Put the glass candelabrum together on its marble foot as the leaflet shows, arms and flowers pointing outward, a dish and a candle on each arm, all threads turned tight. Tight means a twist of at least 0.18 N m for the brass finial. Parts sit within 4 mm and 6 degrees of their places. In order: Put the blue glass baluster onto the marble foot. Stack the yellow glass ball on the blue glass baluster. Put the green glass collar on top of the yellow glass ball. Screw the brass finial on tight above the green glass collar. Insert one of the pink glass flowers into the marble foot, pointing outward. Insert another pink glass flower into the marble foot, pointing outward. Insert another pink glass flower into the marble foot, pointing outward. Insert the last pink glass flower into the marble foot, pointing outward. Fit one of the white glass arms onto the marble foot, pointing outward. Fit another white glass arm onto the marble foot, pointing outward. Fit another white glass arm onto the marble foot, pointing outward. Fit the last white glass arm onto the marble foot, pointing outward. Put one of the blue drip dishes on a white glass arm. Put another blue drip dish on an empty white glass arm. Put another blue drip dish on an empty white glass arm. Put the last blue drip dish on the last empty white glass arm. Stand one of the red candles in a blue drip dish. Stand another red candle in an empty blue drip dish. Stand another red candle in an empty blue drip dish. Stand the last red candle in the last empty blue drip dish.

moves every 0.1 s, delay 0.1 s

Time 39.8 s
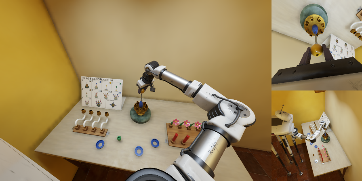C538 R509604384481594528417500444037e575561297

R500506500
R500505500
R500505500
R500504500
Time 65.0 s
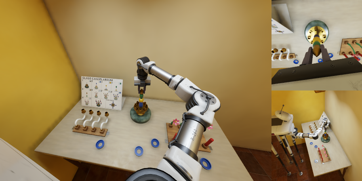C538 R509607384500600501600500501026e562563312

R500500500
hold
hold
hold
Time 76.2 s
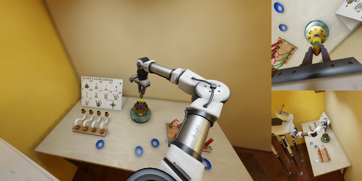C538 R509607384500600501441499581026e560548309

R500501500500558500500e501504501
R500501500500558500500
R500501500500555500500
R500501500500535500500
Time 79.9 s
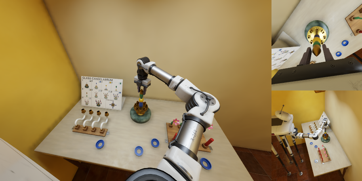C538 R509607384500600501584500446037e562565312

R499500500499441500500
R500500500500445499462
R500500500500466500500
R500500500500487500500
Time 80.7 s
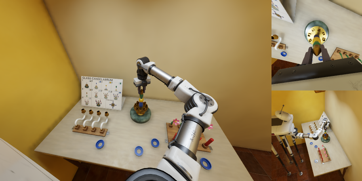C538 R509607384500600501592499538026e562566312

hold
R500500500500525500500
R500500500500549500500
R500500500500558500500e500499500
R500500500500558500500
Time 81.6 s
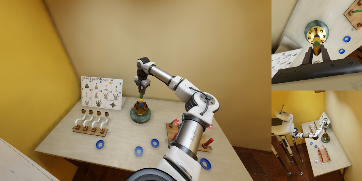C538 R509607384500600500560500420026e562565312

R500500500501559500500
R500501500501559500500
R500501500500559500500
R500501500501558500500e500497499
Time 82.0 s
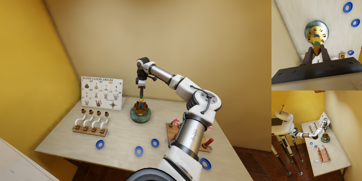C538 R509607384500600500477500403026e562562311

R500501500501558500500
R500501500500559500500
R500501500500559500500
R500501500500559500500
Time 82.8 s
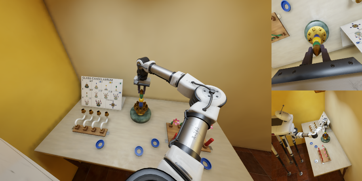C538 R509607384500600501408500538026e561555310

R500501500500559500500e499493499
R501501500500559500500
R501501500500559500500
R501501500500559500500
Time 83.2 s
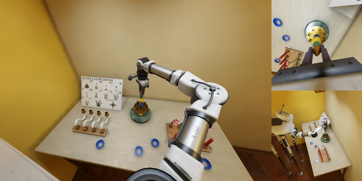C538 R509607384500600501470499595026e561552309

R501501500500559500500
R501501500500555500500
R501501500500534500500
R501501499500513500500
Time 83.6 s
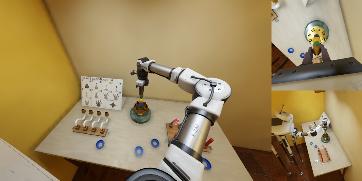C538 R509607384500600501548499588026e559547308

hold
hold
R500500500500500500500
hold
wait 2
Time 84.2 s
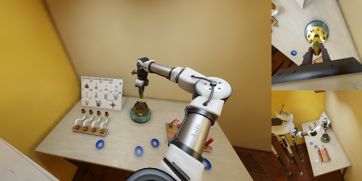C538 R509607384500600501553499585026e559546308

R500500500500500500511
hold
hold
hold
R500500500500498500500
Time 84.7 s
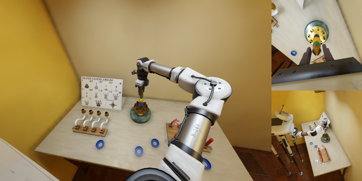C538 R509607384500600501553499585037e559546308

R500500500500479500500
R501501499500456500500
R501501499500444499500
R500501500500442500500
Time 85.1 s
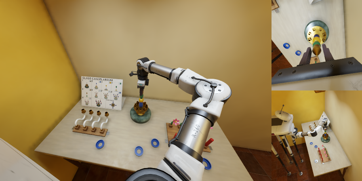C538 R509607383500600501513499599037e560548308

R499500500500441500500
R500500500500441500500
R500499500500441500500
R500500500500442500500
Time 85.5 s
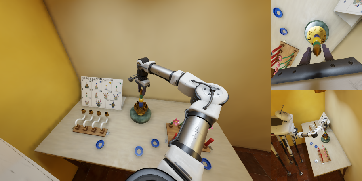C538 R509607383500600501433500574037e561553309

R500500500500441500500
R501500500500441499500
R500500500500441500500
R500500500500441500500
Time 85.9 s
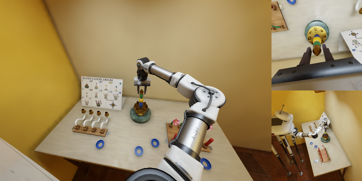C538 R509607383501600500400501497037e561556310

R500500501500441500500
R500500501500441500500
R500500500500442500500
R500500500500442500500
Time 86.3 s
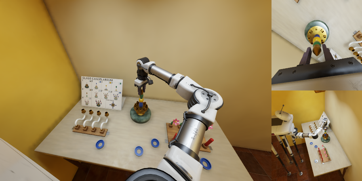C538 R509607384501600500438501422037e562560311

R500500500500441500500
R500500500500441500500
R500500500500441500500
R500500500500441500500
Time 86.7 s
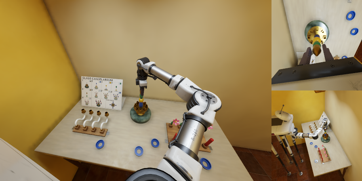C538 R509607384500600501520501402037e562562311

R500500500500441500500
R500500500500441499500
R500500500500441499500
R499500500500442500500
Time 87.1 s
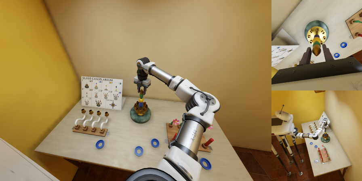C538 R509607384501600501588500452037e562564312

R499500500500442500500e499509503
R500500500500443500462
R500501500500460499500
R500501500500483499500
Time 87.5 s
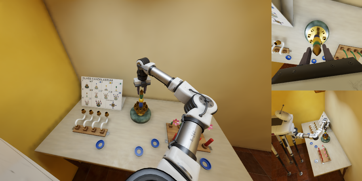C538 R509608384500600501595500532037e562568312

R500500500
hold
hold
hold
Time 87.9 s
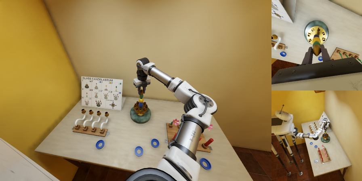C538 R509608384501600501592499539026e562568312

hold
R500500500500524501500
R500500500500549501500
R500500500500558501500
R500500500500558501500
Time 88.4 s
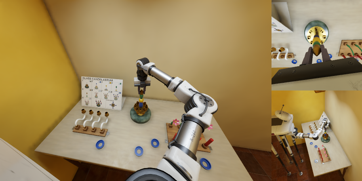C538 R509608384501600501600499494026e562567312

R500500500500559501500
R500500500500559501500
R500500500501559501500
R500500500501559501500
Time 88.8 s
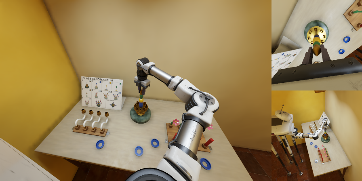C538 R509608384501600500560499420026e562565312

R500500500501559501500
R500500500501559500500
R500500500501559500500e501497498
R500500500501559500500
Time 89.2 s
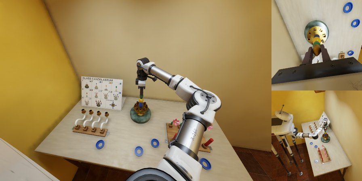C538 R509608384500600500478500402026e562562311

R500500500501559500500
R500500500501558500500
R500500500501558500500
R500500500500559499500
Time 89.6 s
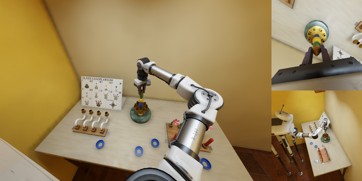C538 R509608384500600501411500453026e562560311

R500500500500559499500
R500500500500559500500
R500500500500559500500e499494499
R500500500500559500500
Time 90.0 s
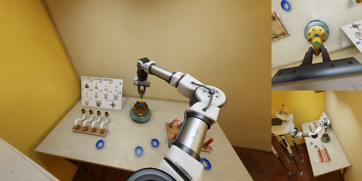C538 R509608384500600501407500538026e561556310

R500500500500559500500
R500500500500559500500
R500501500500559500500
R500501500500559500500
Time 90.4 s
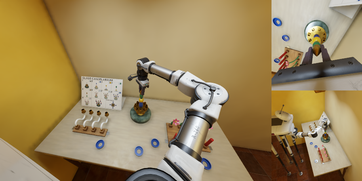C538 R509608384500600501469499595026e561552309

R500501500500558500500
R500501500500554500500
R500501500500535500500
hold
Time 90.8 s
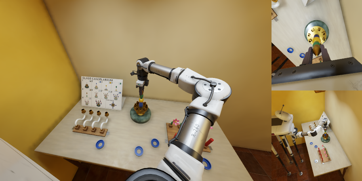C538 R509608384500600501547499588026e559547308

R500501500500502500500
hold
R500501500500500500511
hold
hold
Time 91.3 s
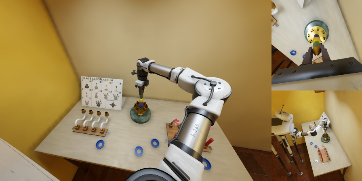C538 R509608384500600501552499586026e559546308

hold
R500499500500495500500
R500499499500475500500
R500500500500454500500
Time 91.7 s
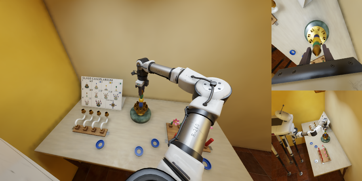C538 R509608384500600501546499589037e559546308

R500500500500444500500
R500500500500442500500
R501500500500441500500e504514502
R500500500500441500500
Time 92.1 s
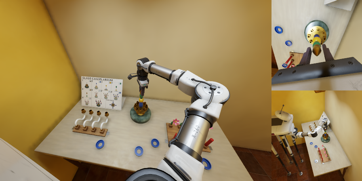C538 R509608383500600501466499594037e560551309

R500500500500441500500
R500500500500441500500
R500500500500442499500
R500500500500442500500
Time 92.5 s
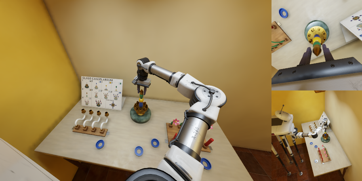C538 R509608383500600500406500535037e561556310

R500500500500441500500
R501500500500441500500
R500500501500441500500
R500500501500441500500
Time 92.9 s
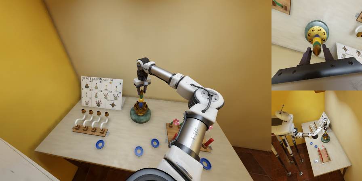C538 R509608383500600500413501451037e562559310

R500500500500442500500
R500500500500442500500
R500500500500441500500
R500500500500441500500
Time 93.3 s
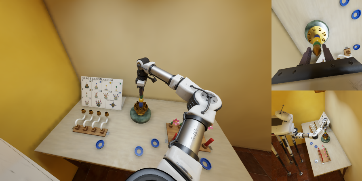C538 R509608384500600501481501402037e562562311

R500500500500441500500
R500500500500441500500
R499500500500442500500
R499500500500442499500
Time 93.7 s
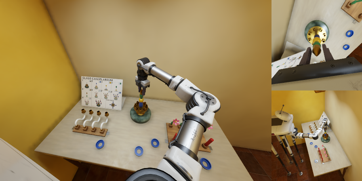C538 R509608384500600501563501422037e562564311

R500500500500441499500
R500500500500441500500
R500500500500441500500e500507501
R500500500500445500462
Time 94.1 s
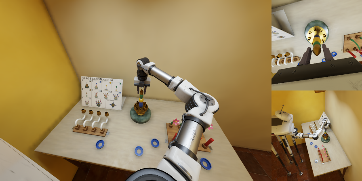C538 R509608384500600501600500497037e562566312

R500500500500466499500
R500500500500488499500
R500500500500498500500
hold
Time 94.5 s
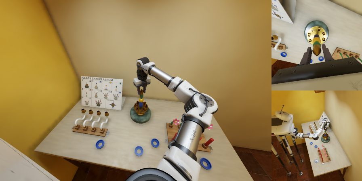C538 R509607384501600501593499538028e562567312

hold
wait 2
R500500500500524500500
R500500500500548500500
R500500500500558501500
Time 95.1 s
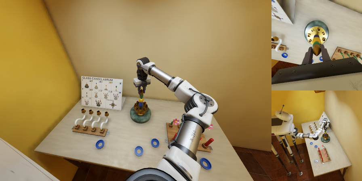C538 R509607384501600501597499526026e562567312

R500500500500559501500
R500500500500559501500e500498500
R500500500500559501500
R500500500501559501500
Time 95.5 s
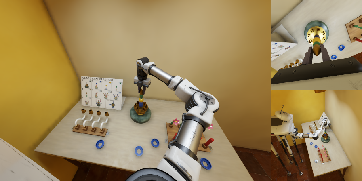C538 R509607384501600500582499443026e562565312

R500500500501558501500
R500500500501558501500
R500500500501559500500
R500500500501559500500e501498499
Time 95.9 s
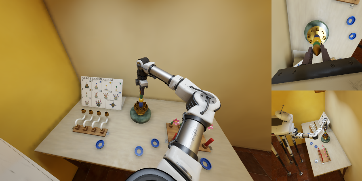C538 R509608384500600500510500401026e562563311

R500501500501559500500
R500501500501559500500
R500501500501559500500
R500501500500559500500
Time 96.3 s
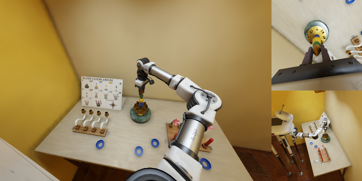C538 R509608384500600500430500428026e562561311

R500501500500556500500
R500501500500543500500
R500500500500482500500
R500500501500467500500
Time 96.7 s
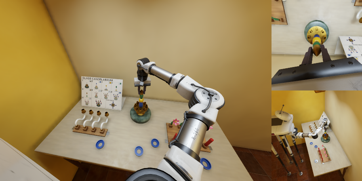C538 R509608383500600501400500496027e562558310

hold
hold
hold
R500500500500508500500
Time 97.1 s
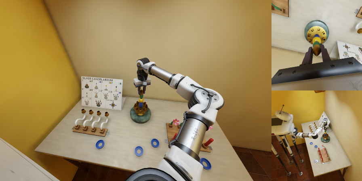C538 R509608384500600501405500468026e562559311

R500500500500516500500
R500500500500521500500
R500500500500522500500
R500500500500522500500
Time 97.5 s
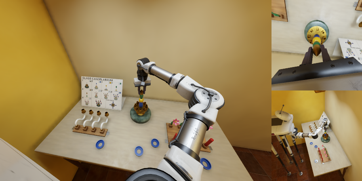C538 R509608383500600501401500486027e562559310

R500500500500521500500
R500500500500521500500
R500500500500520500500
R500500500500513500500
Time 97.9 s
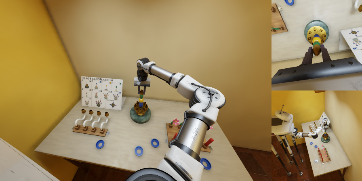C538 R509608384500600501401500516027e562557310

hold
hold
R500500500500501500515
hold
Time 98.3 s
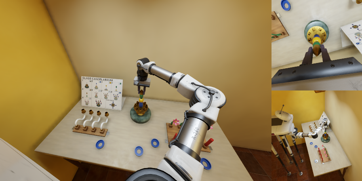C538 R509608383500600501404500526026e562557310

hold
hold
hold
hold
R500490500
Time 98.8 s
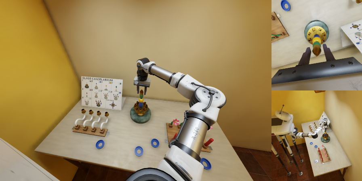C538 R509608383500600501404500527041e562557310

R501479500
R505468497
R511464492500499500511
R528476481500498501500
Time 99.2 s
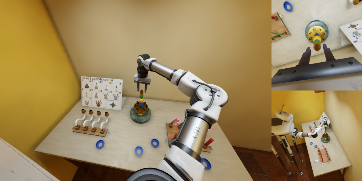C538 R510600383500600501404500527041e561553309

R545494470501498501500
R554508465501498501500e541510455
R554514464501498500500e538514453
R553519465500498500500
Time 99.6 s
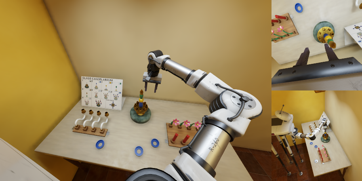C538 R526595372499600502403498524052e573551295

R553521466500498500500
R553523467501498500500
R553524467501498499500
R552524467
